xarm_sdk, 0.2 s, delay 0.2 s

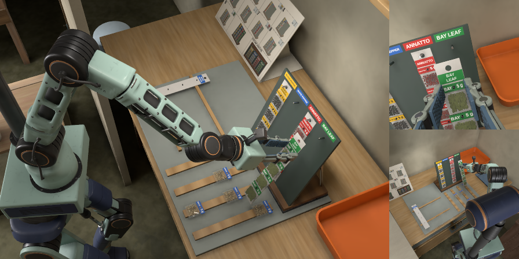R 676 -50 278, 80 27 -53, 31 -95 -1, 36. Base. Camera 416 -723 1303, 2 60 -80, 100 -7 -3
arm.set_servo_cartesian([676.4, -50.5, 278.2, -179.1, -57.7, 17.4])
arm.set_gripper_position(220)
base.move(0.0, 0.0, 0.0)

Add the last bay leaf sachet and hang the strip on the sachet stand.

arm.set_servo_cartesian([714.3, -53.4, 270.5, -179.6, -63.6, 17.4])
arm.set_gripper_position(190)
base.move(0.1, 0.1, 0.0)
